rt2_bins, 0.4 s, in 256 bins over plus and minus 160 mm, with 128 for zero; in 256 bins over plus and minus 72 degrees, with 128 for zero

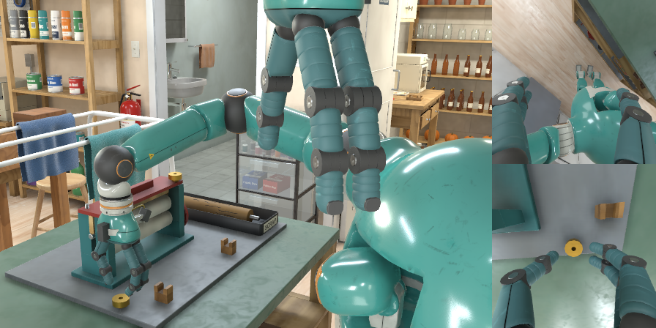R 433 -407 925, 0 0 -100, -70 72 0, 46, tips 0 -32 145, 12 31 147, -12 31 146. L 316 195 1326, 0 0 -100, 0 -100 0, 126, tips 0 75 145, 12 -74 147, -12 -74 147. Base. Camera 449 521 1416, -26 -93 -27, -96 27 1

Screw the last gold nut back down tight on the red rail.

0 129 129 125 128 128 130 163 128 128 128 128 128 128 128 128 128 128 128 128 128 128 128 0 128 128 128 128 128 128 128 128 128 128 128 128
